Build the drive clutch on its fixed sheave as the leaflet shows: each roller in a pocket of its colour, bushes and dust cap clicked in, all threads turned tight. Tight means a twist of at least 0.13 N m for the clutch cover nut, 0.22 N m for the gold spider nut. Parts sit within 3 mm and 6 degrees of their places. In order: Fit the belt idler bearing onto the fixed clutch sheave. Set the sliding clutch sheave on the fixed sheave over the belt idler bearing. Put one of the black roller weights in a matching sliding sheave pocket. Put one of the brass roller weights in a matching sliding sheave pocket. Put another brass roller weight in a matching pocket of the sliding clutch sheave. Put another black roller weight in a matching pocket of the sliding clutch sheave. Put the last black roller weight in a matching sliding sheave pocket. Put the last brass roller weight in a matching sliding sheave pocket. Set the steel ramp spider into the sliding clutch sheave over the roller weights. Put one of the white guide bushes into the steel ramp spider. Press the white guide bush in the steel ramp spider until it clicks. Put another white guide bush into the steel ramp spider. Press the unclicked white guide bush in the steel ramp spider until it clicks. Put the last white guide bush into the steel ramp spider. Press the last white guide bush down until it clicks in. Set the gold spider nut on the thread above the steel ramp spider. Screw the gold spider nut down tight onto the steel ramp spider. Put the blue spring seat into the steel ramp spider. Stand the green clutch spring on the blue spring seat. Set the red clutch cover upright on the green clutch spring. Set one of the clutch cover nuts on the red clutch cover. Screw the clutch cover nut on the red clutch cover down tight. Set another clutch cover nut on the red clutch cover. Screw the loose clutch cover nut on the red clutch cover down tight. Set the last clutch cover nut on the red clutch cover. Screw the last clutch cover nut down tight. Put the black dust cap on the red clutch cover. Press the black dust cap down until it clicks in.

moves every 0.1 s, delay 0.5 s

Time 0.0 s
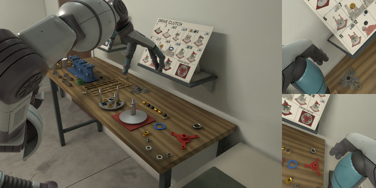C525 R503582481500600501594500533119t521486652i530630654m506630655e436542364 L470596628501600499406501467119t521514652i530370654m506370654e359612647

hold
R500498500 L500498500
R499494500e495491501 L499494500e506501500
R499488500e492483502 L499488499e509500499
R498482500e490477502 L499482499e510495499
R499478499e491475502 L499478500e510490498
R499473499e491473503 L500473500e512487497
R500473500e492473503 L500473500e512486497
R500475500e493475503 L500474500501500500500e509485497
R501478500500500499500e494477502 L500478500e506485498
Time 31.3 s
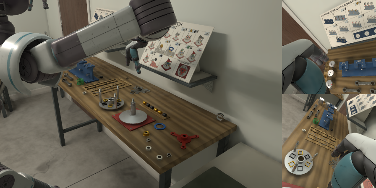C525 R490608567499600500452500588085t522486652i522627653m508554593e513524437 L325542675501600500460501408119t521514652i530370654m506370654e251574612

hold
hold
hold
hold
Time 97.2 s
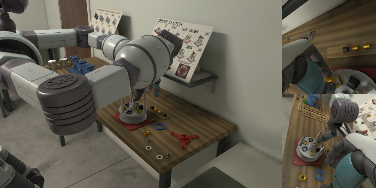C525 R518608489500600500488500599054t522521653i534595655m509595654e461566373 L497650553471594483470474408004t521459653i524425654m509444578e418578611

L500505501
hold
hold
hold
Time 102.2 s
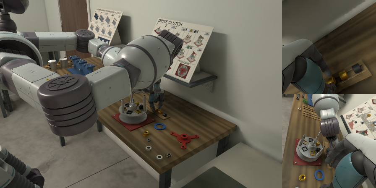C525 R518608489500600501488499599054t522520653i534595655m509595654e461567373 L525670560503600503424505436009t521463653i523421654m509445593e417586613

L500500500t500496500i500503500
L500499500
Lt500496500i500503500
Lt500502500i500504500
Lt501498499i501502499
Lt501493498i501505498m500500497
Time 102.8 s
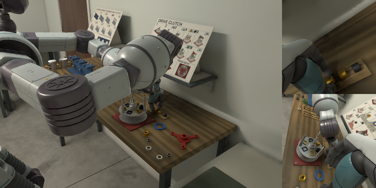C525 R518608489500600500488500599054t522521653i534595655m509595654e461567373 L525671560503600503424505436007t521461653i523423655m509445593e417586613

Lt501489498i501506498m500501496
Lt501490498
L500498500i501507498m500500496
L500489500t501492498m500500496
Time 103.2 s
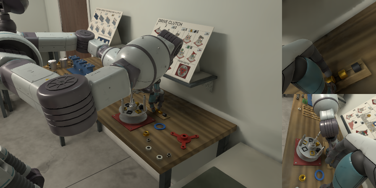C525 R518608489500600500488499599054t522521653i534595655m509595654e461567373 L525670560503600503424505436006t521462653i524425655m509445593e417585613

L498477499500501499500i501508498m500500496
L491463493500504498500m500500496e494477511
L481457488501506498500e491471515
L471454484502508498500m500500496e488469518
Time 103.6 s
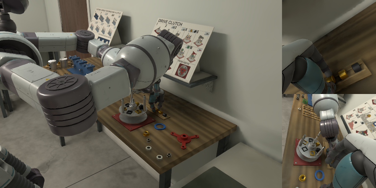C525 R518608489500600501488499599054t522521653i534595655m509595654e461567373 L525670560503600503424505436003t521459653i524425654m509446587e417585613

L465457484502509498500e485471520
L462458484501510497500m500499497e482472521
L459462484501511497500e481474521
L454470483502512497500e480478521
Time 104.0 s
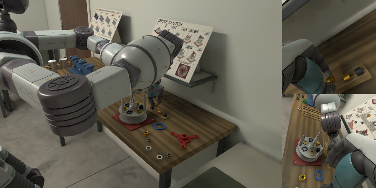C525 R518608489500600501488499599054t522520653i534595655m509595654e461567373 L520655557507600504420508440003t521459653i524425654m509446583e414577617

L451478482502512496500e480483520
L448487481501513495500e480489519
L448501481501513496500e482499518
L458522484501513496500e487514514
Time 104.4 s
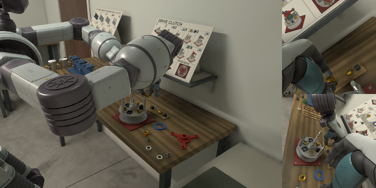C525 R518608489500600501488499599054t522521653i534595655m509595654e461567373 L504639550513599505413514453004t521459653i524425654m509445580e407566625

L472536488501513496500e491524510
L484541492501510497500e495527507
L493532496500506498500e497521504
L498516498500503499500e498511502
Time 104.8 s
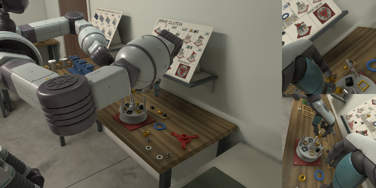C525 R518608489500600501488499599054t522521653i534595655m509595654e461567373 L486635543520598505408521467004t521459653i524425654m509445580e399562633

L499506499
hold
hold
hold
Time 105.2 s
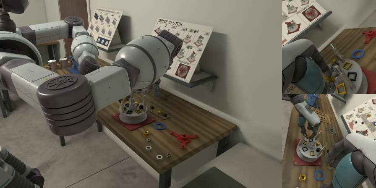C525 R518608490500600501488499599054t522521653i534595655m509595654e461567373 L479648540526597504405526481004t521459653i524425654m509445580e397571636

hold
L500506499500498500500
L500512497500497500500
L499515497
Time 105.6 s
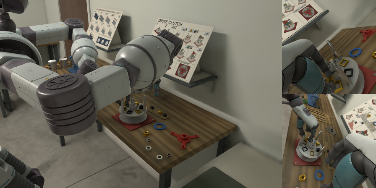C525 R518608489500600501488499599054t522521653i534595655m509595654e461567373 L478650539526597503405526482004t521459653i524425654m509445580e397572636

L500512499500499500500e504506497
Le502503498
hold
L500500500
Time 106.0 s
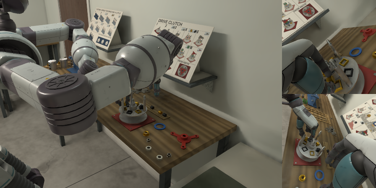C525 R518608489500600500488500599054t522521653i534595655m509595654e461567373 L478652539526597504406526479004t521459653i524425654m509445580e398574635

hold
hold
hold
Lt501496499i501504499
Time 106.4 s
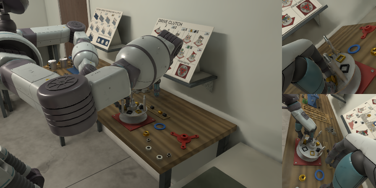C525 R518608489500600501488499599054t522520653i534595655m509595654e461567373 L478655539526597504406526479004t521459653i524425654m509445580e399576635

Lt501500500i500501500
Lt500501500i500499500
hold
Lt500501500i500499500
Lt500502500i500499500
hold
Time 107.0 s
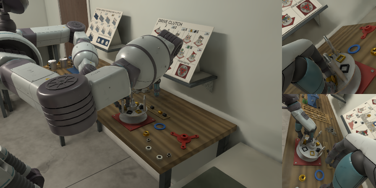C525 R518608489500600500488499599054t522521653i534595655m509595654e461567373 L478655539526597504406526479005t521460653i524424655m509445580e399576635

hold
L498495500501500500500
L496486499
L494475498t500501500m500500502e498482502
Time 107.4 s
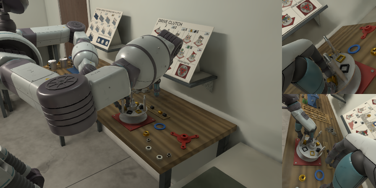C525 R518608489500600500488499599054t522521653i534595655m509595654e461567373 L478655539526597504406526479006t521460653i524423655m509445580e399576635

L492466498m500501506e497475502
L497460502500498500500i499499500m500501505e496471502
L507459507499496502500m500501509e496472501
L522463514499493503500e499475498
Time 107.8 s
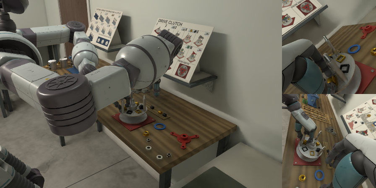C525 R518608489500600500488499599054t522521653i534595655m509595654e461567373 L478653539526597505406526479008t521462653i524423655m509445580e399575635

L535473521499490505500m499500506e503482495
L543484525499488506500e507489492
L546491527498487506500m500499502e510493489
L544503527498487505500e512502489
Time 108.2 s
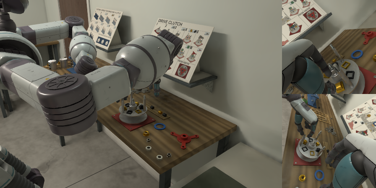C525 R518608489500600501488499599054t522521653i534595655m509595654e461567373 L476640539526597505406526477008t521462653i523422655m509446585e397564636

L540516528498486505500m500500501e514512488
L533530526498486505500e514521489
L527539524498487504500e513524489
L523543522498489504500e511526490
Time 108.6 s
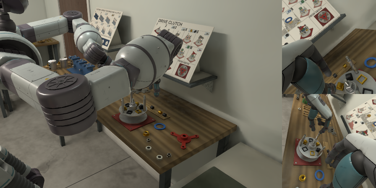C525 R518608489500600500488500599054t522521653i534595655m509595654e461567373 L490630547518598506409519464008t521462653i523421655m508446592e399559633

L522541520499491503500e510526490
L520535517499493502500e508522491
L516528513
L511516509500498499500
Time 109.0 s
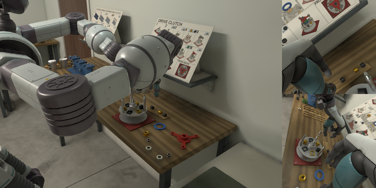C525 R518608489500600500488500599054t522521653i534595655m509595654e461567373 L505637558508600505416509446008t521462653i523421655m508446593e405565628

hold
L500502500
hold
hold
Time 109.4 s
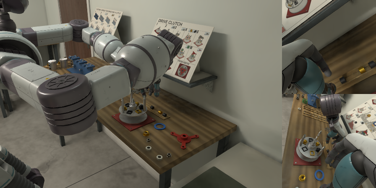C525 R518608489500600500488500599054t522521653i534595655m509595654e461566373 L514654566503600503423504436008t521462653i523421655m508446593e408574625

hold
L506511499
L511522499500501500500
L512530498e509516489
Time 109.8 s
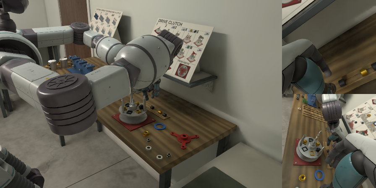C525 R518608489500600500488499599054t522521653i534595655m509595654e461566373 L515656567504600503424505436008t521462653i523421655m508446593e408576624

L508529499
L504525500501500500500
L501519500
L499510500
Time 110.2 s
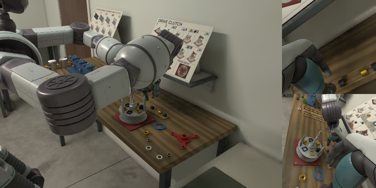C525 R518608489500600500488500599054t522521653i534595655m509595654e461566373 L517660567503600503423504436008t521462653i523421655m508446593e410579623

L499504500
hold
hold
L500500500t500498500i500503500
